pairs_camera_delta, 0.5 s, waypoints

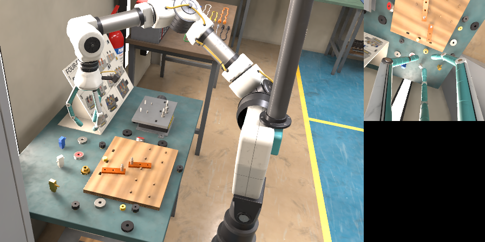R -302 7 1162, -12 81 57, -33 51 -79, 42, tips 0 -25 200, 25 14 200, -25 14 200. Camera 918, 12 -81 -57

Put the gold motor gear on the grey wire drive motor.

position x=+1 y=+0 z=-1 rotation rx=+0.0 ry=+0.0 rz=+0.1 grip=-12 thumb thumb_x=+0 thumb_y=+3 thumb_z=+0 index index_x=-6 index_y=-4 index_z=+0 middle middle_x=+6 middle_y=-4 middle_z=+0
